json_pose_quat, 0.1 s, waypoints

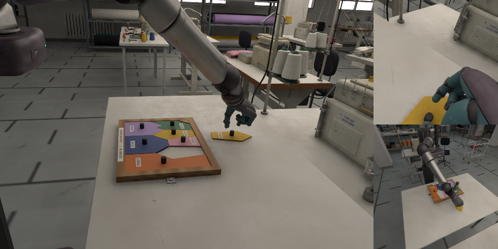R 717 8 50, -7 35 -93, 98 19 0, 20, tips 15 23 124, 16 71 126, 6 44 74, -10 40 66, -22 39 59. Base. Camera 310 -785 427, 27 87 -40, 96 -27 4
{"arm": {"position": [0.717, 0.008, 0.050], "rotation": [0.142, -0.625, -0.758, -0.116], "gripper": 0.020, "thumb": [0.015, 0.023, 0.124], "index": [0.016, 0.071, 0.126], "middle": [0.006, 0.044, 0.074], "ring": [-0.010, 0.040, 0.066], "little": [-0.022, 0.039, 0.059]}, "base": [0.000, 0.000, 0.000]}

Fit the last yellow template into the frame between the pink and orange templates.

{"arm": {"position": [0.718, 0.008, 0.045], "rotation": [0.140, -0.626, -0.758, -0.117], "thumb": [0.015, 0.023, 0.125], "index": [0.015, 0.071, 0.126], "little": [-0.021, 0.039, 0.059]}}
